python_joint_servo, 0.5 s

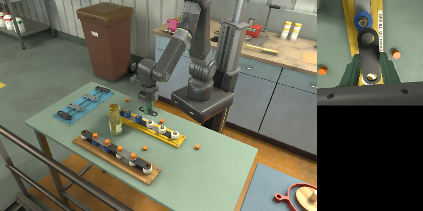R joints -13 27 104 -1 50 84, 455 20 969, -1 -1 -100, -94 -33 1, 30. Torso joints 478. Base. Camera 1015 736 1689, -52 -60 -61, -77 64 3
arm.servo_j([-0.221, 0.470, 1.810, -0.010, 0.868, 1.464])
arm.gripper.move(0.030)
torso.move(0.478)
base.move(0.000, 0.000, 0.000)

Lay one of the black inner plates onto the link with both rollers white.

arm.servo_j([-0.499, 0.478, 1.834, 0.003, 0.834, 1.742])
arm.gripper.move(0.000)
